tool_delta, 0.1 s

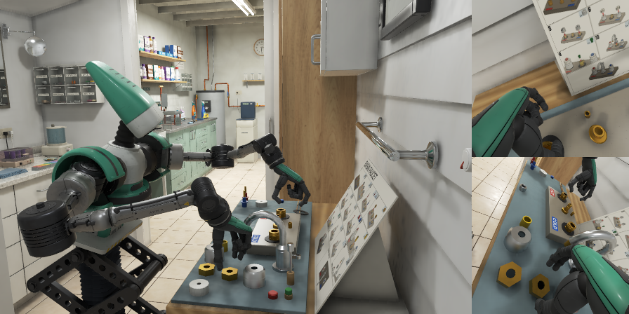R -27 415 903, -1 100 0, 57 0 82, 58, tips 15 10 124, 23 83 125, 6 84 125, -10 40 66, -22 39 60. L 169 375 1224, -14 96 -23, -99 -11 12, 37, tips 15 -11 113, 15 -82 114, 6 -44 74, -10 -40 65, -21 -40 58. Base. Camera 470, 0 17 99, 100 2 0

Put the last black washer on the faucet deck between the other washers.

R500500500500500500501t500499500i500501500m500500501r500500499l500500500 L444483493501501486501t500500500i500500501m500500500r500500500l501500500 B500500500
